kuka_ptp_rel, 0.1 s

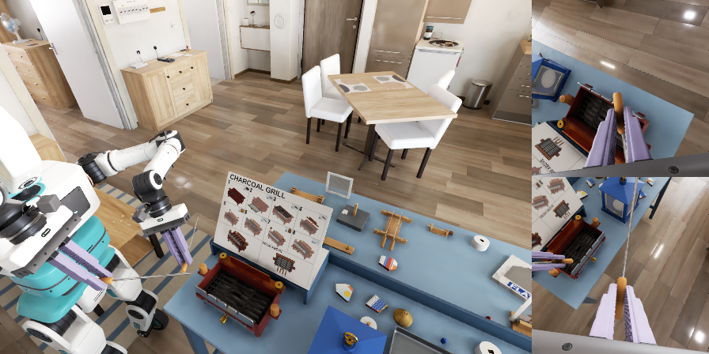R joints 125 41 -78 99 -79 103 53, 470 -174 461, 45 6 -89, 14 -99 0, 13. L joints 104 27 -85 100 -94 77 1, 527 17 287, 39 -27 -88, -90 -32 -30, 13. Torso joints 391. Base. Camera 909 -403 984, -22 76 -61, 97 25 -3

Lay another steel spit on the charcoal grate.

R: GRIP(0.0)
L: PTP_REL {A1 -1.18, A2 -1.45, A3 -0.53, A4 -1.56, A5 -0.49, A6 -1.14, A7 -4.26}
L: GRIP(0.0)
